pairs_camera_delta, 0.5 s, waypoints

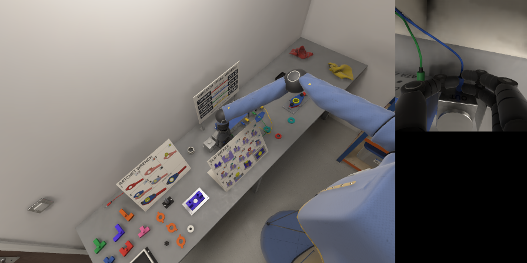R 194 82 1576, 14 51 85, -66 69 -30, 3, tips 0 -15 159, 15 10 159, -15 11 160. Base. Camera 2245, -14 -51 -85

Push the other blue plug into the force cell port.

position x=-10 y=-8 z=+6 rotation rx=+1.7 ry=-2.0 rz=+0.1 grip=-3 thumb thumb_x=+0 thumb_y=+18 thumb_z=-12 index index_x=+0 index_y=-14 index_z=-8 middle middle_x=+0 middle_y=-16 middle_z=-9 | base forward=+0 left=+0 turn_left=+0.0
